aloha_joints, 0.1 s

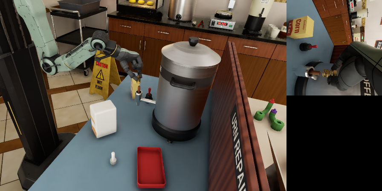R joints -1 5 123 26 -80 -80, 611 92 244, 64 -16 -75, 26 96 1, 7, tips 20 37 148, 21 73 150, 8 54 76, -13 51 68. Torso joints 776. Camera 902 -739 726, -24 79 -56, 94 34 7
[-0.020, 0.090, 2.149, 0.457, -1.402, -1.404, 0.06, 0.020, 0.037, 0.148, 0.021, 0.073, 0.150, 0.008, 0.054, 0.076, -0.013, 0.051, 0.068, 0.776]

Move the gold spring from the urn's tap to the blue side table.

[0.009, 0.027, 2.190, 0.526, -1.423, -1.477, 0.00, 0.021, 0.050, 0.145, 0.023, 0.060, 0.146, 0.008, 0.053, 0.077, -0.013, 0.051, 0.068, 0.776]
